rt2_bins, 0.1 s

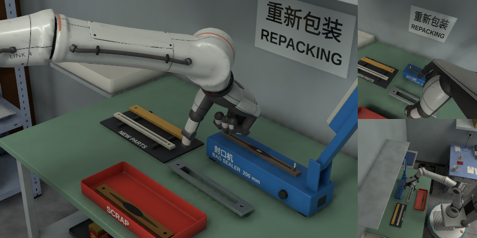R 602 -215 157, 0 36 -93, 97 -23 -9, 68, tips 22 7 177, 22 130 178, 9 62 106, -14 57 94, -30 56 85. Base. Camera -336 -787 791, 72 50 -48, 57 -82 0

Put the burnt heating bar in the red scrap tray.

0 147 118 126 135 122 128 158 128 129 128 128 125 128 128 128 128 128 128 128 128 128 128 128 128 128
